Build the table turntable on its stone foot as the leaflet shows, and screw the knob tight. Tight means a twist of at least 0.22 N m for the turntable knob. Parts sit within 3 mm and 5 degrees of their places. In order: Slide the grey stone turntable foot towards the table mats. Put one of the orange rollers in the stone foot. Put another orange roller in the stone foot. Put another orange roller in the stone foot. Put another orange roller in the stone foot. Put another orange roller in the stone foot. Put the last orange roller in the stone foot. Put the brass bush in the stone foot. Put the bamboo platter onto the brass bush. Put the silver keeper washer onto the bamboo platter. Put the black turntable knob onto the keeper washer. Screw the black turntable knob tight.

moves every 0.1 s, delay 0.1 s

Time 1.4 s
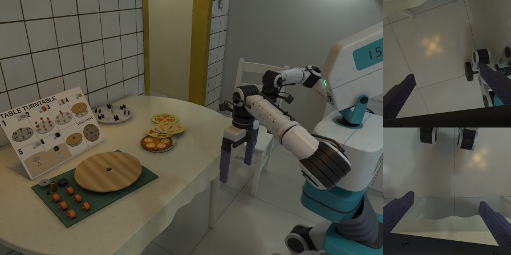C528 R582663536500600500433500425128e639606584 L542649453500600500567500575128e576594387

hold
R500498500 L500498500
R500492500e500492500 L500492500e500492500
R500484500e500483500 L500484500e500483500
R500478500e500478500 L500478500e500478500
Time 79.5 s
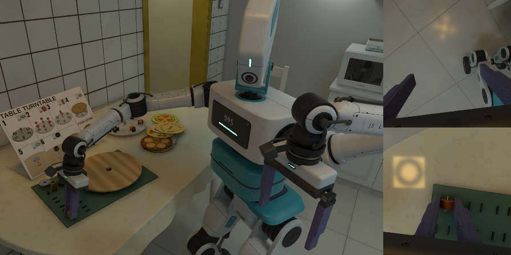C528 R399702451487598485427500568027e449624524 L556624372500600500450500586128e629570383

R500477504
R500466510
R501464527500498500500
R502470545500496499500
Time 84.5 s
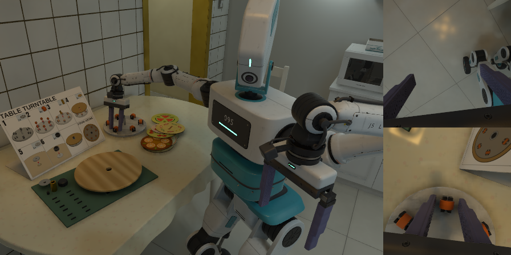C528 R405699608493598482406500535044e479616597 L556624372500600500450500586128e629570383

R499478498500501501500
R498469491499501501493
R494470476499503500500
R489478460499505500500
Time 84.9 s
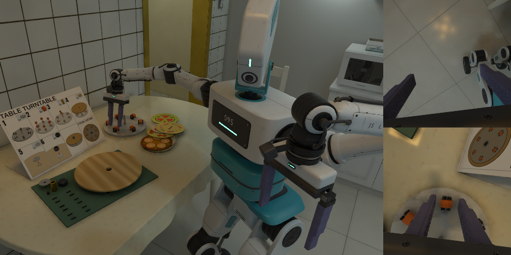C528 R404690606492598481407500536044e482615599 L556624372500600500450500586128e629570383

R485489446498506500500
R483496438498507501500
R482500435498508501500
R483500436497508501500
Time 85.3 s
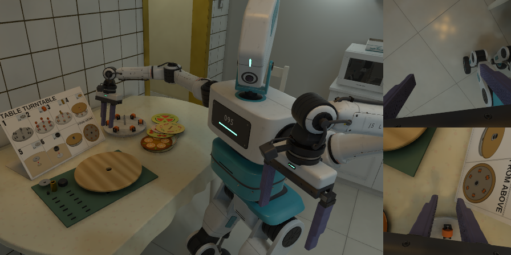C528 R398684584490598480410500544037e480614598 L556624372500600500450500586128e629570383

R483500436497508501500
R483500436497508501500
R482499436498508502500
R482499436498508502500e477500477
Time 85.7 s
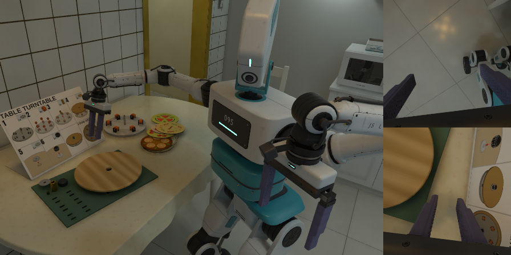C528 R391684556486597478417500555037e472616592 L556624372500600500450500586128e629570384

R483500436498508502500
R482499437498508502500
R483500437498508501500
R482500437497508502500
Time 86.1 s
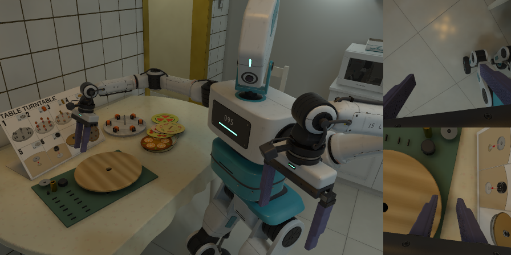C528 R383684528481596478424500565037e461617579 L556624372500600500450500586128e629570383

R482500437498508502500
R483500439498508502500
R486502447499506502500
R489505459499505502500
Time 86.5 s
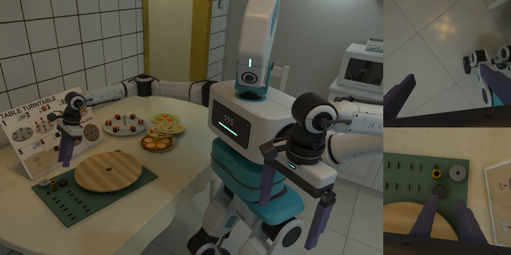C528 R375684500477595478432501574037e452618560 L556624372500600500450500586128e629570384

R492510476
R496514490
R499510498500501501500
hold
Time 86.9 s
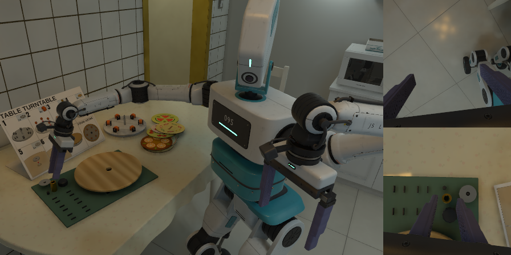C528 R372688488474594478436500577037e449620548 L556624372500600500450500586128e629570383

hold
hold
R499502500
R499504499
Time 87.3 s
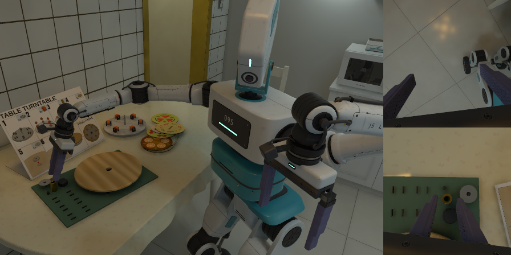C528 R372689488473594479437500577037e449621549 L556624372500600500450500586128e629570383

R498509498
R496513497
R495516496
R496515496
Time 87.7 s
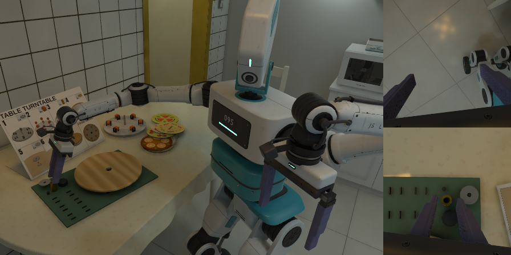C528 R371693487474594479437500577037e449622546 L556624372500600500450500586128e629570383

R497511498
R498505499
hold
hold
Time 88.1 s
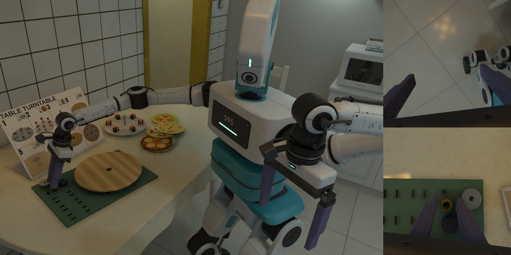C528 R370697486474594479437500577037e448625543 L556624372500600500450500586128e629570383

hold
R500500500500500500475
hold
hold
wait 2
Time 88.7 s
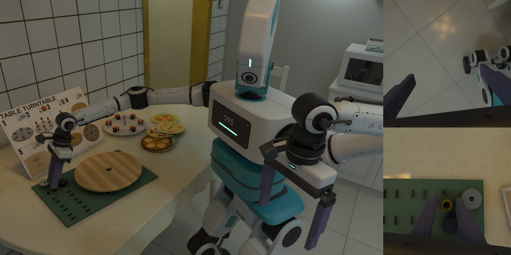C528 R370698486474594478437500577025e449625543 L556624372500600500450500586128e629570383

hold
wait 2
R500496500
R500490500
R500477501
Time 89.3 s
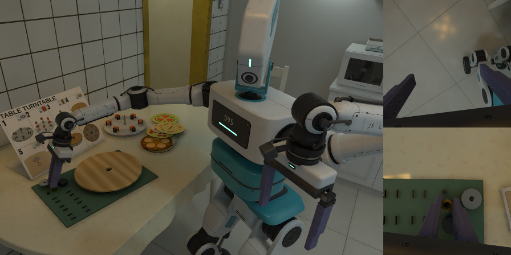C528 R370697486474594479437500577021e448624543 L556624372500600500450500586128e629570383

R501464506
R506456520
R511455535
R514465549
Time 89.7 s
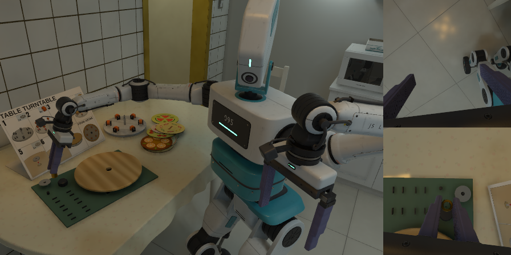C528 R371681492473594479437499577021e449618549 L556624371500600500450500586128e629570383

R517477559
R519489563
R520496564
R519500564
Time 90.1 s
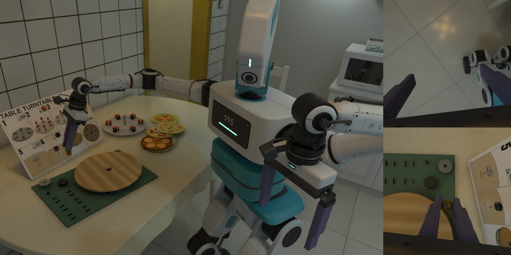C528 R379672517473594478437499577021e457615572 L556624372500600500450500586128e629570383

R519501563
R519501563
R519500563
R519500563
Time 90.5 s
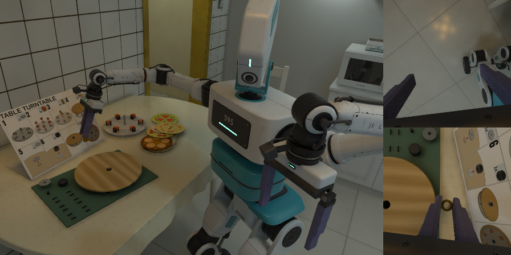C528 R387672545473594478437500577021e471614590 L556624372500600500450500586128e629570383

R519500563
R518500563
R519500563
R519500563e526500514
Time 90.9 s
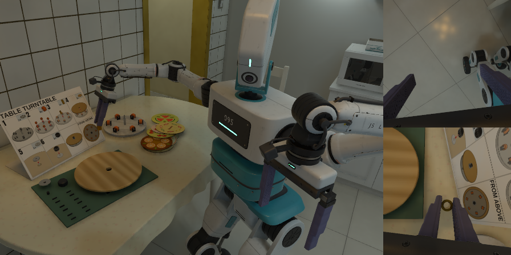C528 R395672573473594478436500577021e485613601 L556624372500600500450500586128e629570383

R519500563e522502511
R518500563e517501509
R518500563e513499505
R518500562e508500503
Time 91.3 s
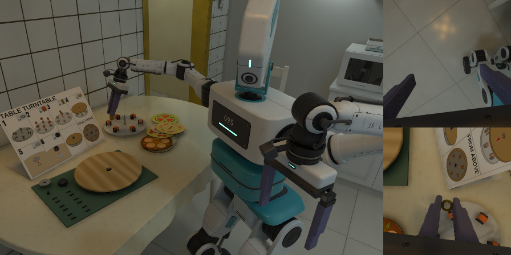C528 R403672601473594478436500577021e495613606 L556624372500600500450500586128e629570384

R518501560
R514503549
R510507536
R505511520
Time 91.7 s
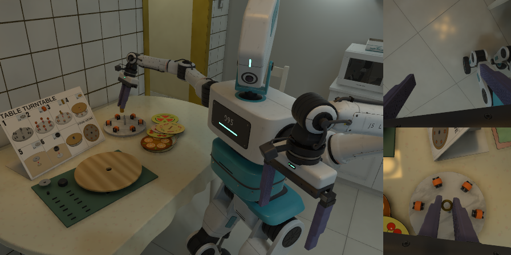C528 R411673624473594478436501577021e497613607 L556624372500600500450500586128e629570383

R502512508
R500507501
R500502500
hold
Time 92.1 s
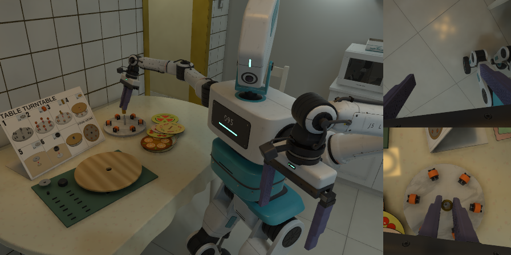C528 R412677628474594478436500577021e495613606 L556624372500600500450500586128e629570384

hold
R501500500
R501501500
R501505501
R501509501
R500514500
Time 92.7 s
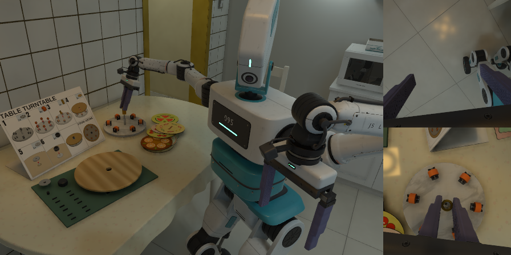C528 R412678628474594478437500577021e496613606 L556624372500600500450500586128e629570384

R500517500
R500519500
R500520500
R500520500501500499500
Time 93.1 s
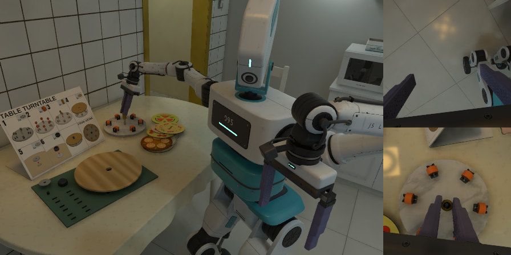C528 R412686628474594478436500577021e495614606 L556624372500600500450500586128e629570384

R500519500
R500515500
R500510501
R500505500
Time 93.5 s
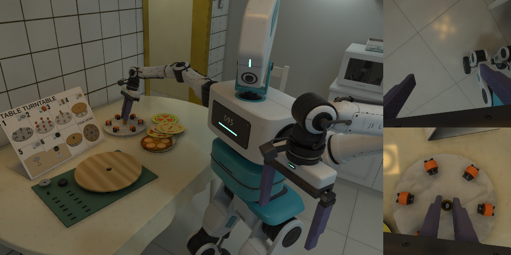C528 R412694628474594479437500577021e493614605 L556624372500600500450500586128e629570384

R501502500500500500517
hold
R500501500
hold
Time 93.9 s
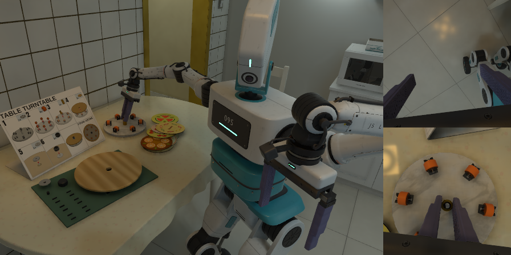C528 R412695628474594479437500577021e493615605 L556624372500600500450500586128e629570384

hold
hold
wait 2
R500495500
R500488500
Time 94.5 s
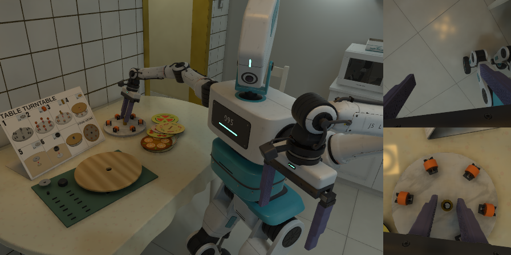C528 R412695628474594479437500577038e492615605 L556624372500600500450500586128e629570384

R500477500
R500468499
R501471495e508499505
R501479488500500500540e510500505
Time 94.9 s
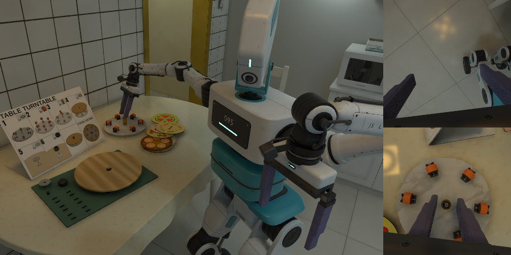C528 R412685628474594479437500577038e495613606 L556624372500600500450500586128e629570384

R500489471499500500540e517500506
R501496455500500500540e520499507
R502499444500499500540e519499506
R503500438499500500540
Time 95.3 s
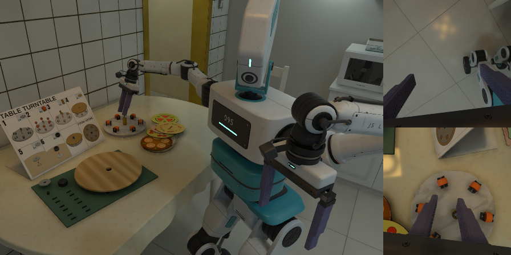C528 R412680616474594479437500577041e502613609 L556624372500600500450500586128e629570384

R504501436498501499537
R505500435497502497500
R506500434493505493500
R507501433489508489500e481503495
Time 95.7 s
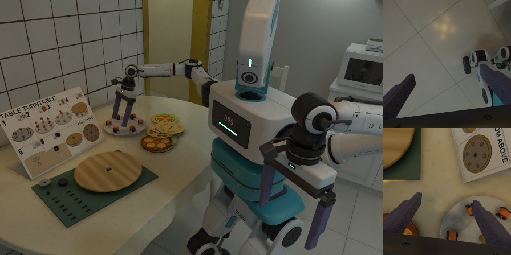C528 R414680589475594479438501578100e505612610 L556624372500600500450500586128e629570383

R508500434487510487500e478505493
R509499434486511487500
R509499433484512487500
R509498433483512488500
